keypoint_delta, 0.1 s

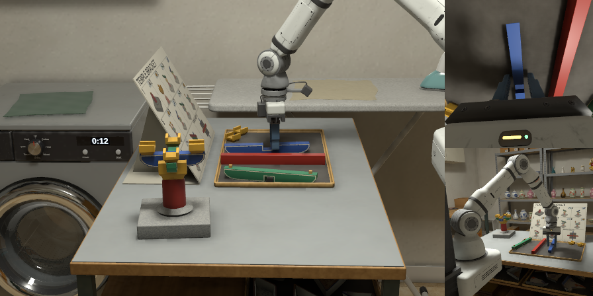R 129 613 1906, 1 100 0, 3 0 -100, 34. Base. Camera 648, -1 31 95, 100 2 0

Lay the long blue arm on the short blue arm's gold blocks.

R501505500499500481498501521 B500500500
